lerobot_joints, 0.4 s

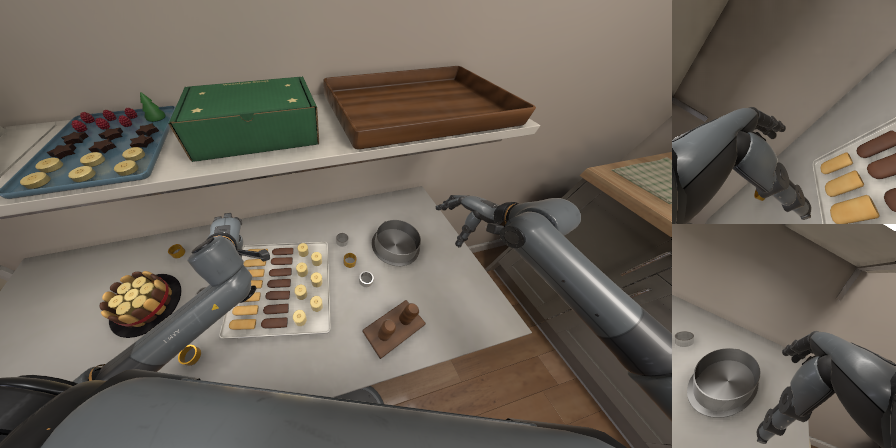R joints 3 59 -11 118 57 -49 19, 563 -276 174, 10 27 -96, 95 26 17, 96, tips 17 -13 122, 29 106 123, 6 107 125, -18 107 121. L joints -16 46 -22 132 -19 -74 63, 462 326 143, 22 26 -94, -89 -33 -30, 96, tips 17 13 122, 29 -106 123, 6 -107 125, -18 -107 121. Torso joints 737. Base. Head 6 51. Camera 127 8 666, 63 6 -77, 10 -99 0
{"right_j1.pos": 2.7, "right_j2.pos": 59.0, "right_j3.pos": -11.3, "right_j4.pos": 118.0, "right_j5.pos": 57.5, "right_j6.pos": -48.8, "right_j7.pos": 19.4, "right_grip.pos": 100, "right_thumb_x.pos": 16.8, "right_thumb_y.pos": -12.7, "right_thumb_z.pos": 121.9, "right_index_x.pos": 29.1, "right_index_y.pos": 106.0, "right_index_z.pos": 123.5, "right_middle_x.pos": 5.6, "right_middle_y.pos": 107.0, "right_middle_z.pos": 124.6, "right_ring_x.pos": -18.0, "right_ring_y.pos": 106.8, "right_ring_z.pos": 121.1, "left_j1.pos": -16.1, "left_j2.pos": 45.9, "left_j3.pos": -22.3, "left_j4.pos": 131.9, "left_j5.pos": -18.9, "left_j6.pos": -74.1, "left_j7.pos": 62.7, "left_grip.pos": 100, "left_thumb_x.pos": 16.9, "left_thumb_y.pos": 12.6, "left_thumb_z.pos": 122.0, "left_index_x.pos": 29.1, "left_index_y.pos": -106.0, "left_index_z.pos": 123.5, "left_middle_x.pos": 5.6, "left_middle_y.pos": -106.9, "left_middle_z.pos": 124.6, "left_ring_x.pos": -18.0, "left_ring_y.pos": -107.0, "left_ring_z.pos": 121.0, "t1.pos": 736.6, "forward.pos": 0.0, "left.pos": 0.0, "turn_left.pos": 0.0, "pan.pos": 5.9, "tilt.pos": 50.6}

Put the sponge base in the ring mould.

{"right_j1.pos": 2.2, "right_j2.pos": 59.2, "right_j3.pos": -10.9, "right_j4.pos": 118.2, "right_j5.pos": 57.8, "right_j6.pos": -48.6, "right_j7.pos": 19.1, "right_grip.pos": 100, "right_thumb_x.pos": 16.8, "right_thumb_y.pos": -12.7, "right_thumb_z.pos": 121.9, "right_index_x.pos": 29.1, "right_index_y.pos": 105.9, "right_index_z.pos": 123.5, "right_middle_x.pos": 5.6, "right_middle_y.pos": 107.0, "right_middle_z.pos": 124.6, "right_ring_x.pos": -18.0, "right_ring_y.pos": 106.8, "right_ring_z.pos": 121.1, "left_j1.pos": -15.8, "left_j2.pos": 45.7, "left_j3.pos": -22.7, "left_j4.pos": 131.8, "left_j5.pos": -19.2, "left_j6.pos": -74.4, "left_j7.pos": 62.7, "left_grip.pos": 100, "left_thumb_x.pos": 16.8, "left_thumb_y.pos": 12.6, "left_thumb_z.pos": 122.0, "left_index_x.pos": 29.1, "left_index_y.pos": -106.0, "left_index_z.pos": 123.5, "left_middle_x.pos": 5.6, "left_middle_y.pos": -106.9, "left_middle_z.pos": 124.6, "left_ring_x.pos": -18.0, "left_ring_y.pos": -107.0, "left_ring_z.pos": 121.0, "t1.pos": 736.6, "forward.pos": 7.9, "left.pos": 0.1, "turn_left.pos": 2.3, "pan.pos": 5.9, "tilt.pos": 50.6}
